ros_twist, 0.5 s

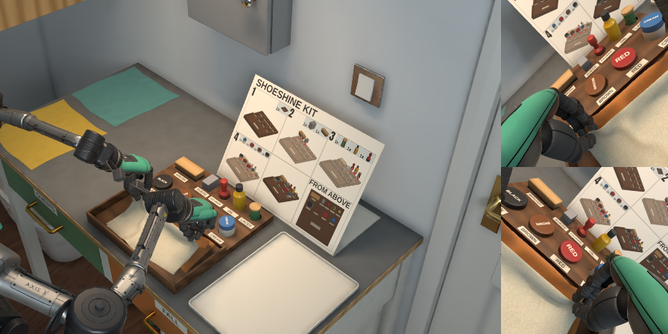R 553 -246 59, 1 1 -100, 97 23 1, 0, tips 16 34 124, 24 46 124, 6 44 124, -10 43 56, -22 42 51. L 534 -46 58, 0 0 -100, -100 8 0, 0, tips 17 -37 124, 26 -50 125, 6 -47 125, -10 -43 56, -22 -42 51. Base. Camera -64 -1127 1172, 51 57 -65, 75 -67 1

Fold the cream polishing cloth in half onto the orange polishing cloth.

right_twist: {linear: {x: 0.031, y: 0.002, z: -0.037}, angular: {x: 0.00, y: 0.00, z: 0.00}}
right_gripper: {position: 0.000}
right_thumb: {thumb_x: 0.000, thumb_y: 0.000, thumb_z: 0.000}
right_index: {index_x: 0.000, index_y: 0.000, index_z: 0.000}
right_middle: {middle_x: 0.000, middle_y: 0.000, middle_z: 0.000}
right_ring: {ring_x: 0.000, ring_y: 0.000, ring_z: 0.000}
right_little: {little_x: 0.000, little_y: 0.000, little_z: 0.000}
left_twist: {linear: {x: 0.030, y: 0.001, z: -0.036}, angular: {x: 0.00, y: 0.00, z: 0.00}}
left_gripper: {position: 0.000}
left_thumb: {thumb_x: 0.000, thumb_y: 0.000, thumb_z: 0.000}
left_index: {index_x: 0.000, index_y: 0.000, index_z: 0.000}
left_middle: {middle_x: 0.000, middle_y: 0.000, middle_z: 0.000}
left_ring: {ring_x: 0.000, ring_y: 0.000, ring_z: 0.000}
left_little: {little_x: 0.000, little_y: 0.000, little_z: 0.000}
cmd_vel: {linear: {x: 0.000, y: 0.000}, angular: {z: 0.000}}
